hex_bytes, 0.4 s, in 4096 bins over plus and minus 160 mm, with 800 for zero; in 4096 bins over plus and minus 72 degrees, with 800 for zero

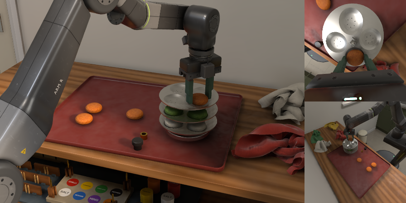R 130 555 1071, 0 100 0, 89 0 46, 53. Base. Camera 702, 0 47 88, 100 1 0

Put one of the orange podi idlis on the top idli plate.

80A7F1808800800800870800800800
